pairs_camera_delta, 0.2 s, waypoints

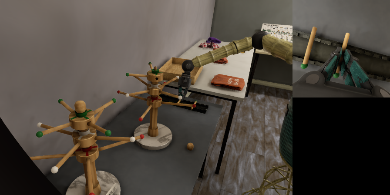R 253 3 1497, -16 96 21, -88 -24 41, 10. Camera 756, 2 -88 -47

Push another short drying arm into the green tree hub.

position x=-3 y=-23 z=-37 rotation rx=+0.0 ry=+3.4 rz=+1.0 grip=-10
